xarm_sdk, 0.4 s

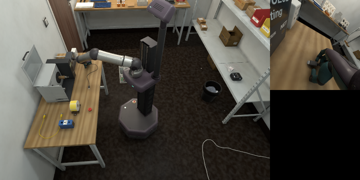R 275 -610 818, -2 -5 -100, -81 -59 4, 16, tips 17 25 107, 17 69 108, 7 43 74, -10 40 66, -22 39 60. Base. Camera 745 831 2115, -40 -49 -77, -77 63 0
arm.set_servo_cartesian([274.8, -610.5, 818.5, 177.7, -1.7, -53.7])
arm.set_gripper_position(143)
arm.move_thumb(17.4, 24.9, 106.6)
arm.move_index(17.3, 68.7, 107.9)
arm.move_middle(6.6, 43.4, 73.8)
arm.move_ring(-9.8, 40.1, 65.8)
arm.move_little(-21.7, 39.2, 59.8)
base.move(0.0, 0.0, 0.0)

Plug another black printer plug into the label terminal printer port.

arm.set_servo_cartesian([268.0, -600.6, 850.6, 179.0, -15.7, -52.3])
arm.set_gripper_position(148)
arm.move_thumb(17.0, 24.9, 106.6)
arm.move_index(17.3, 69.0, 107.9)
arm.move_middle(6.6, 43.5, 73.9)
arm.move_ring(-9.9, 40.6, 65.4)
arm.move_little(-21.5, 39.2, 59.8)
